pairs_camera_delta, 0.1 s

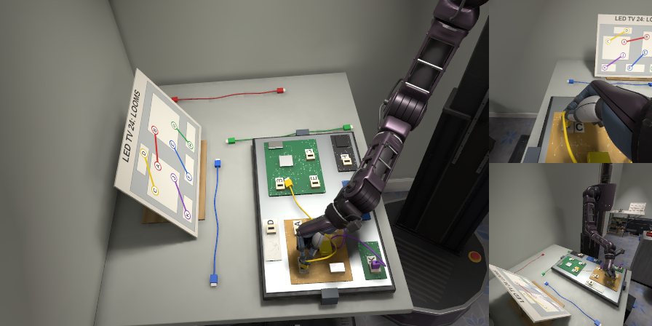R 145 228 1010, -12 96 25, -96 -18 23, 0, tips 13 35 106, 15 44 106, 6 38 53, -9 36 47, -18 35 43. Base. Camera 1040, -6 -62 -78

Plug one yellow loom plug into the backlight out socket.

position x=-1 y=+0 z=+1 rotation rx=+0.1 ry=+0.0 rz=+0.2 thumb thumb_x=+2 thumb_y=+23 thumb_z=-9 index index_x=+3 index_y=-22 index_z=-10 middle middle_x=+0 middle_y=+0 middle_z=+0 ring ring_x=+0 ring_y=-1 ring_z=+0 little little_x=+1 little_y=-1 little_z=+1 | base forward=+0 left=+0 turn_left=+0.0
